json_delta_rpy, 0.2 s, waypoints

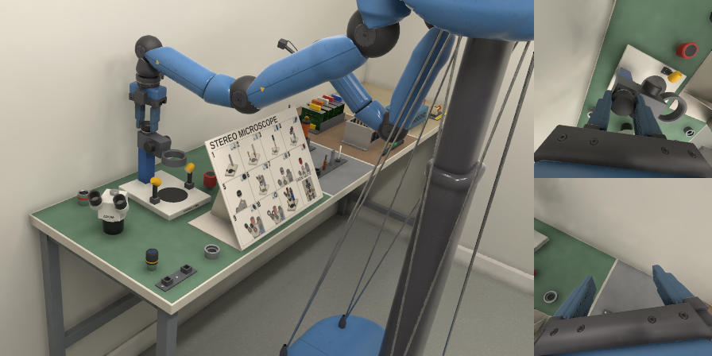R 579 -125 279, 75 14 -64, 47 -80 38, 94. L 680 310 206, 1 0 -100, -97 -23 -1, 37. Base. Camera -456 1371 857, 49 -74 -46, -80 -60 11

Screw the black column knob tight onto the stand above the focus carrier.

{"right": {"position": {"x": -0.5, "y": 0.2, "z": 0.3}}, "left": {"position": {"x": -1.0, "y": 0.2, "z": -0.9}, "rotation": {"roll": 0.4, "pitch": 0.3, "yaw": -8.2}, "grip": 0.01}, "base": {"forward": -0.2, "left": 0.2, "turn_left": 0.0}}
